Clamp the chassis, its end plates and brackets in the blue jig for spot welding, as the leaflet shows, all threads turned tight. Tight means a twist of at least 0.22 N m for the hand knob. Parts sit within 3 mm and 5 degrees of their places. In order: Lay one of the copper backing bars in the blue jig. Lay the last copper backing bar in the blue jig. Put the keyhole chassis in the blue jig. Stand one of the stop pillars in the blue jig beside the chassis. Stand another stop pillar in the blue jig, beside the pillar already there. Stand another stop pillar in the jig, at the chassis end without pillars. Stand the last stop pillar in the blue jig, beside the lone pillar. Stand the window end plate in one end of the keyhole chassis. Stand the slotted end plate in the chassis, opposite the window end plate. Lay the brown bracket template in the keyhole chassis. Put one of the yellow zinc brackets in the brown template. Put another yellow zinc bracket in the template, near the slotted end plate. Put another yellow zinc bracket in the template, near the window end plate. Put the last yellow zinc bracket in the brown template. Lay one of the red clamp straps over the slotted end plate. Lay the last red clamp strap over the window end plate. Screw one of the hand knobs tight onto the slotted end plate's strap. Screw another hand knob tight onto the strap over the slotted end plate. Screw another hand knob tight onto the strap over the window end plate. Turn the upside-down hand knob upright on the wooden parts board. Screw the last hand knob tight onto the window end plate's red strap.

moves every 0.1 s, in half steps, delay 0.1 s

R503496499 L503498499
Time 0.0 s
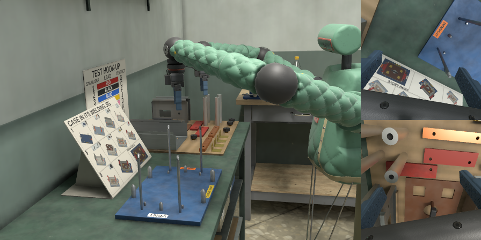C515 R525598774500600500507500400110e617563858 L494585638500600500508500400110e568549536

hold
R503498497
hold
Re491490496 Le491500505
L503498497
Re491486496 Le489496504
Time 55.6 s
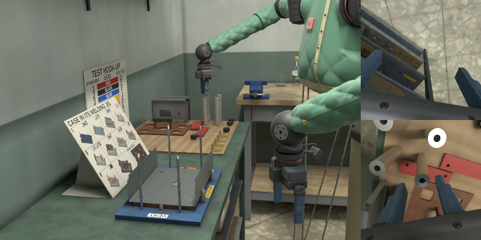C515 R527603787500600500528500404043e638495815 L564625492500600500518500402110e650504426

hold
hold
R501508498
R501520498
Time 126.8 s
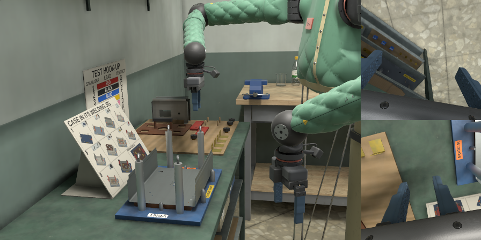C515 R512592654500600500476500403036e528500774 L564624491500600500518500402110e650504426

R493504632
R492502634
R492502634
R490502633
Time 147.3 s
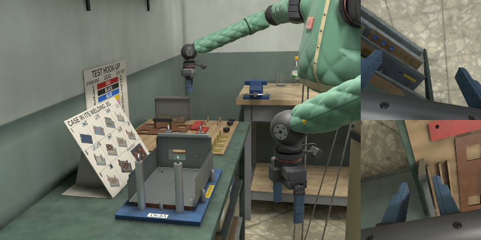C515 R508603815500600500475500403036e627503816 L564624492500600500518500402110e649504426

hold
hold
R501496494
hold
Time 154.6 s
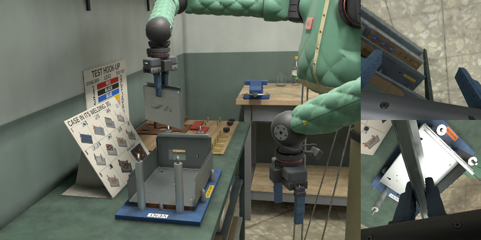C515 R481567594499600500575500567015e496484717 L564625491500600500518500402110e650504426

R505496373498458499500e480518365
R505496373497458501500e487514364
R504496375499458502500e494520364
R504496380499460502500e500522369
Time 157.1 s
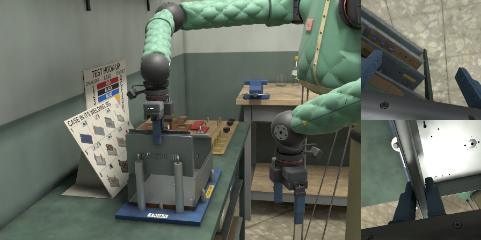C515 R481591541499600499524501597015e492501664 L564625491500600500518500402110e651505426

R502500501
R500504500
R501506498
R502506501
R504506502
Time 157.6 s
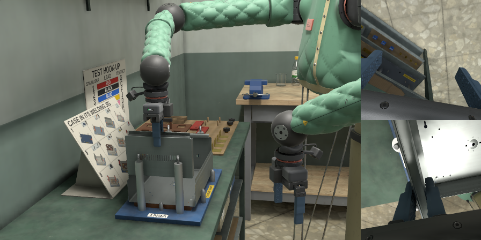C515 R481593541500600499524501597015e492502663 L564625491500600500518500402110e651505426

R503506503
R503506503
R501508503
R503510503
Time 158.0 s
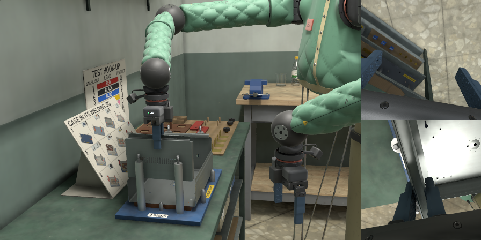C515 R481595541499600499524501597015e492503663 L564625491500600500518500402110e651505426

R503492503
hold
hold
hold
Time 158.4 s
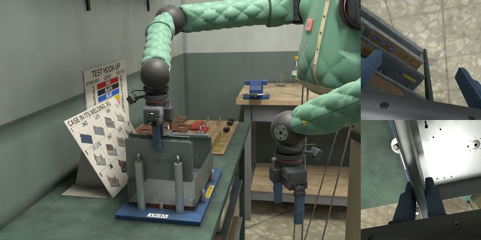C515 R481595540499600499524501597015e492504663 L564625491500600500518500402110e651505426

hold
hold
R501486503
R501478503
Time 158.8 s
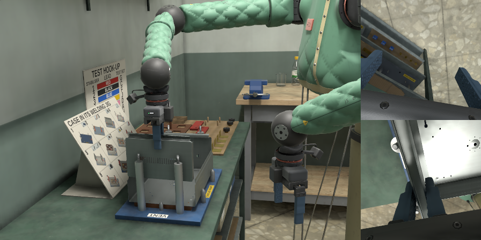C515 R481595541499600499524501597015e492504663 L564625491500600500518500402110e651505426

hold
hold
hold
R502494501
hold
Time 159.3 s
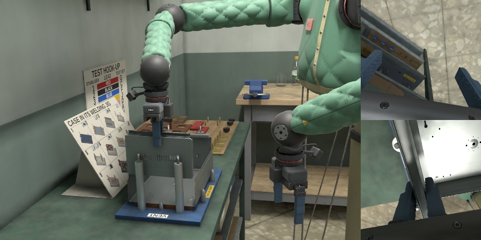C515 R481593541499600499524501597015e492503664 L564625491500600500518500402110e651505426

R502494501
R502494501
hold
hold
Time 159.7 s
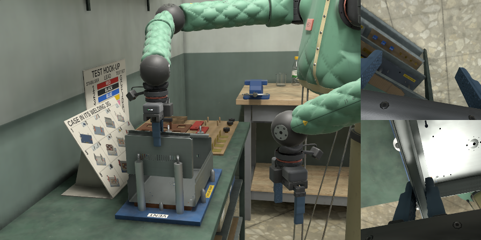C515 R481592540499600499524501597015e492503663 L564625491500600500518500402110e651505426

R503496503
hold
R505498504496500498500
R507502503494500498500
R505504504494500499500
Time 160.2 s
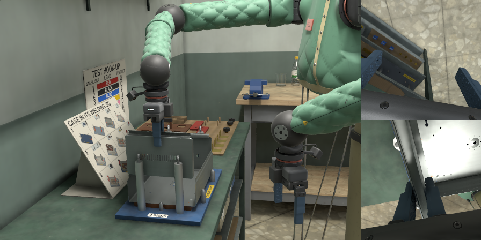C515 R481593540500600498524502597015e492503664 L564625491500600500518500402110e651505426

R503506503
R503506503498500499500
R504506502
R501504503
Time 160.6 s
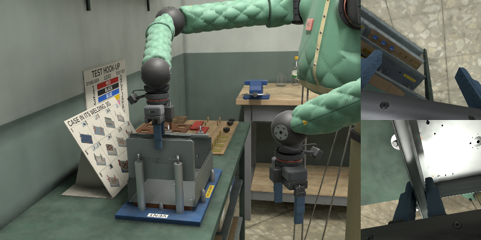C515 R482595540501600496524504597015e492505665 L564625491500600500518500402110e651505426

R501506503
R501506503
R503506503
R503506503
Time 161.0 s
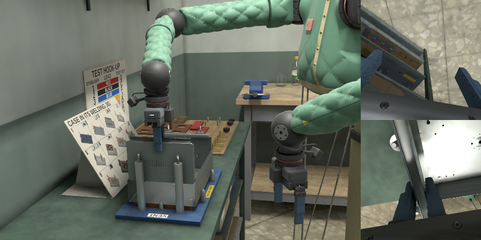C515 R482597540501600496524504597015e492507665 L564625491500600500518500402110e651505426

R503506503
R501506503e503508482
R501506503
hold
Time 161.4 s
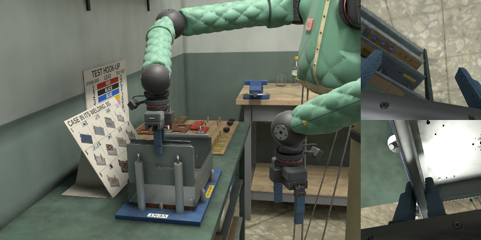C515 R482599540501600496524504597015e492507665 L564625491500600500518500402110e651505426

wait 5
R503496503
hold
hold
R503496503
hold
hold
R501512503
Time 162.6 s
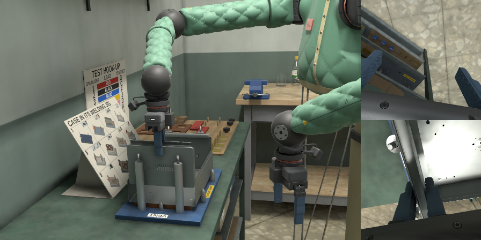C515 R482600540501600496524504597015e492508665 L564625491500600500518500402110e651505426

R501528503
R502544501
R500548500
R502544501
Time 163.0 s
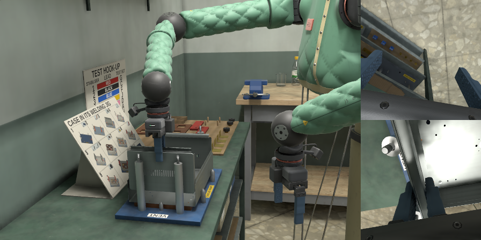C515 R482606540501600496524504597015e492512664 L564625491500600500518500402110e651505426

R502534501e508526477
R502520501
R502512501
R501504503
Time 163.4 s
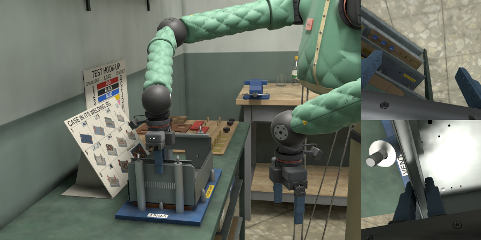C515 R482614540501600496524504597015e493516662 L564625491500600500518500402110e651504426

hold
hold
R501496503
hold
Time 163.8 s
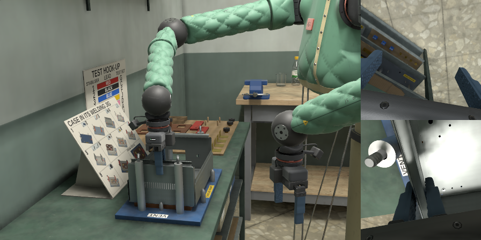C515 R482614539501600496524504597015e493516661 L564625491500600500518500402110e650504426

hold
hold
R503494503
hold
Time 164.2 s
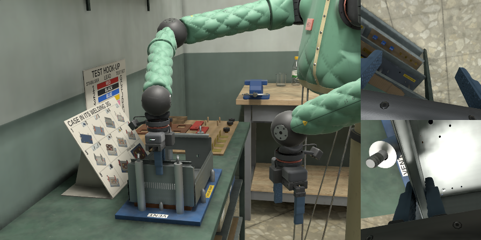C515 R481614539501600496524504597015e493516662 L564625491500600500518500402110e650504426

hold
hold
R501496503500500500512
hold
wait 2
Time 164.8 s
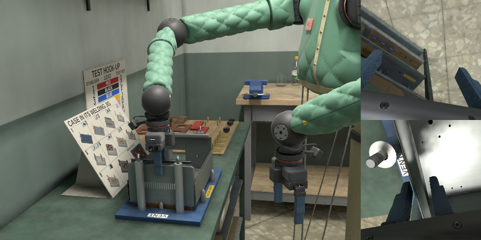C515 R481614539501600496524504597027e493516662 L564625491500600500518500402110e651504426

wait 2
R503482503
R503462503
R500434509
R499418522e494460515
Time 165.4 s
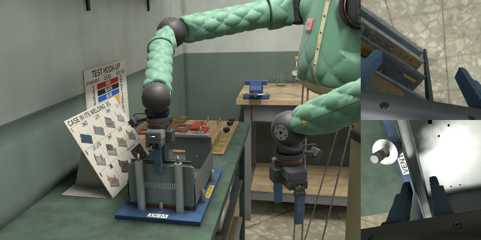C515 R482611540501600496524504597027e493515662 L564625491500600500518500402110e651504426

R498428554e491460542
R497452586500500500503e490472568
R493472612e492486593
R491480627e497490603
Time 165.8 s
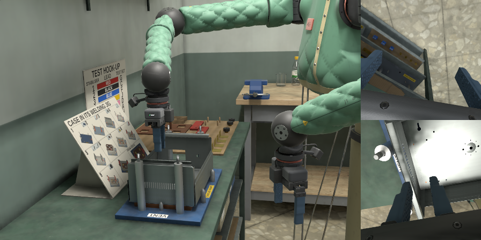C515 R481598549500600496524504597030e491505674 L564625491500600500518500402110e650504426

R491486631e501488603
R493488632e507490605
R494488630503500499500e511490605
R493484632502500501503e518488610
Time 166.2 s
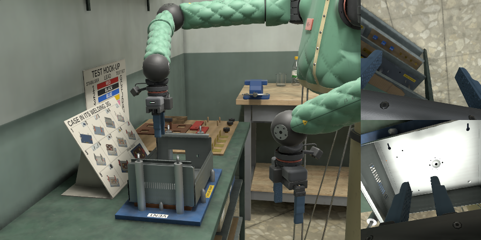C515 R480595576500600495524504597030e492501699 L564625492500600500518500402110e651505426

R494486630e523490608
R491488631e528492610
R493494632503500499500e532496601
R492498634e537498601
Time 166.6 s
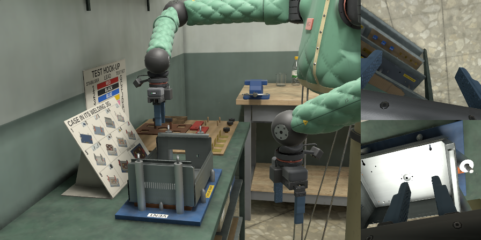C515 R479592602500600496524504597033e498498724 L564625491500600500518500402110e651504426

R491502627e539498596
R492512629e546504596
R492514629503500499503e549506593
R493518632e553510588
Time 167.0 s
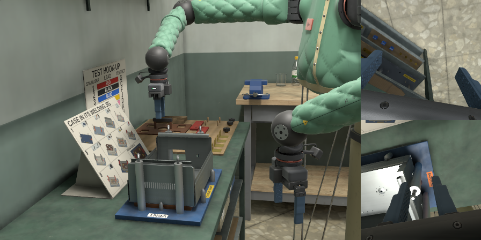C515 R477593629500600497524503597033e508497747 L564625491500600500518500402110e651504426

R494520630e557510586
R494522630e560510583
R493522628e561508576
R491522627e562506573
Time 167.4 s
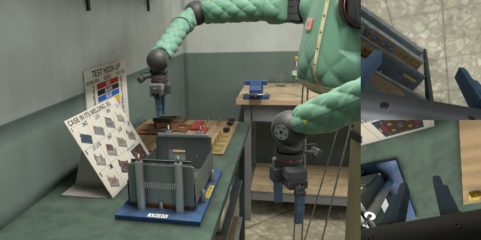C515 R476598657500600498524502597036e522498768 L564625491500600500518500402110e651504426

R491520627e563506566
R493520628502500501500e562504562
R492520629
R493522628
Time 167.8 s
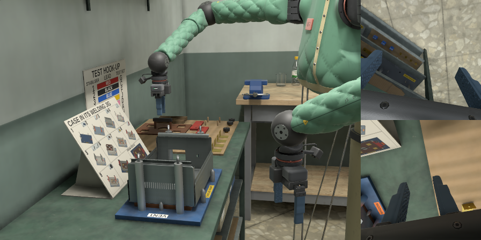C515 R475602683500600498524502597036e538499783 L564624491500600500518500402110e651504426

R493520628
R493520628502502501503e555506539
R492522629e552498536
R492520629
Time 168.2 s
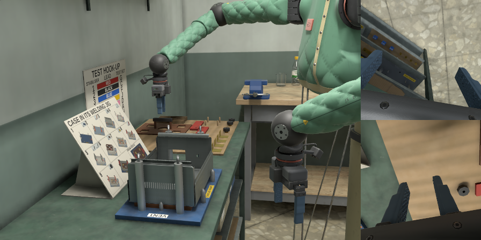C515 R474607706500600498524502597036e553500795 L564624491500600500518500402110e651505426

R493520628
R493520626
R493520626502500501500
R492520623
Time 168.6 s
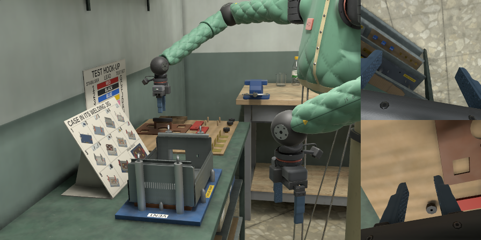C515 R472612734500600499524501597039e567501802 L564625492500600500518500402110e651504426

R492518623e523500512
R494520619502500501500
R495526598
R499534574
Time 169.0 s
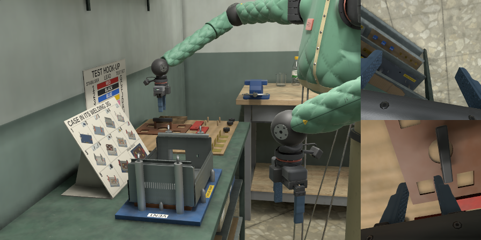C515 R471617763500600499524501597039e575502806 L564624492500600500518500402110e650505426

R499536539
R501534513
R500520500
hold
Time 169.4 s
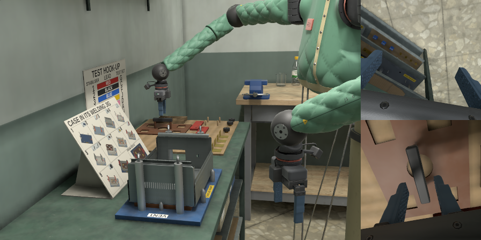C515 R471624773500600499524501597039e574503805 L564624492500600500518500402110e650505426

R503496497
hold
hold
hold
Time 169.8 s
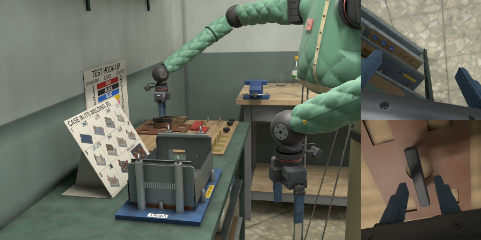C515 R471626773500600500524500597039e574504805 L564624492500600500518500402110e651505426

R502496496
R501496494
hold
hold
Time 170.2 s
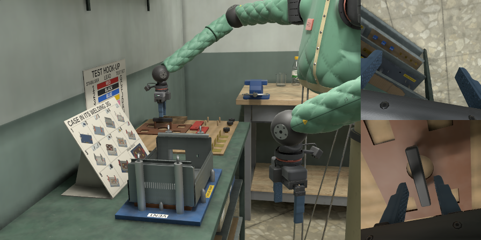C515 R470626773500600500524500597039e573504805 L564624492500600500518500402110e650505426

hold
R503508499
R503520499
R503522499
